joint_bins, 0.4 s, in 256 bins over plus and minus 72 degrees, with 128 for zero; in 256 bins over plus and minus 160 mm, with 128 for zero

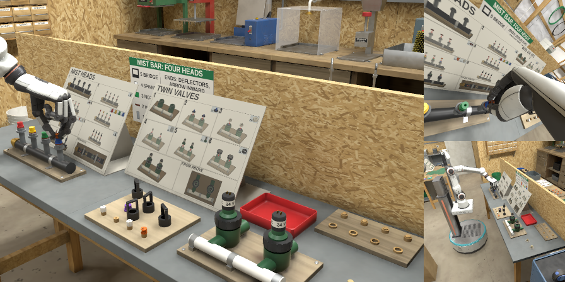R joints -19 -12 122 -55 56 48, 538 66 135, 2 -9 -100, 92 -39 5, 5, tips 22 52 177, 34 77 178, 9 79 178, -14 59 85, -31 58 77. Torso joints 352. Base. Camera 95 -1225 581, 59 73 -35, 77 -63 0

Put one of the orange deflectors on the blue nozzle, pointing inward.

128 128 128 128 128 128 6 128 124 129 129 130 129 128 131 130 128 128 128 128 128 128 128 128 128 128
